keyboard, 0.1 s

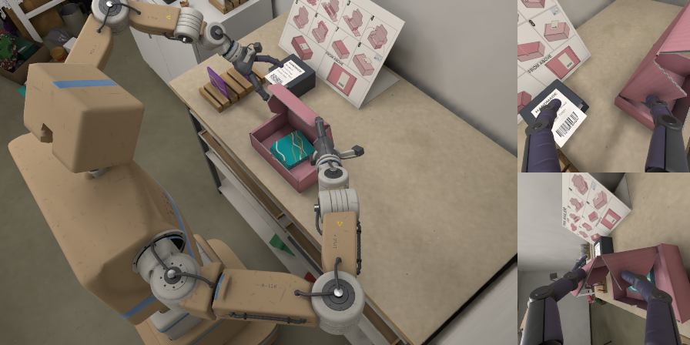R 67 914 687, -4 40 92, 14 91 -39, 54, tips 0 -36 146, 0 35 147. L -52 966 931, 70 70 -15, -23 3 -97, 126, tips 0 72 146, 0 -73 146. Base. Camera 1968, -9 84 53, 99 11 0

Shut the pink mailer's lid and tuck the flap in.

R> a6 f5 s4 i2 q2 l2 x1 L> a3 f4 s4 x1
